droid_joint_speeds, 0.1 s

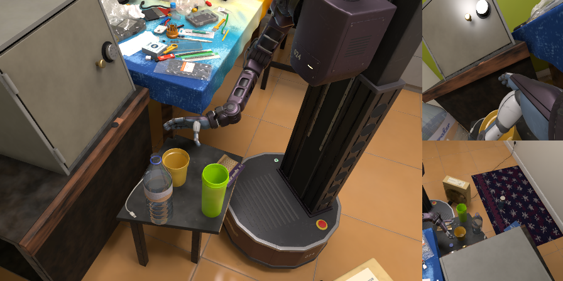R joints -7 29 -42 99 114 47 -5, 438 -130 203, 79 50 -35, 53 -85 0, 81, tips 12 -31 89, 18 111 89, 3 111 91, -11 111 88, -26 105 70. Torso joints 572. Camera 698 609 1041, -31 -60 -73, -92 39 6

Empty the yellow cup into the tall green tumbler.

[-0.05, 0.05, 0.02, 0.15, 0.07, 0.05, -0.10, 0.00, 0.000, 0.000, 0.000, 0.000, 0.000, 0.000, 0.000, 0.000, 0.000, 0.000, 0.000, 0.000, 0.000, 0.000, 0.000, 0.000]
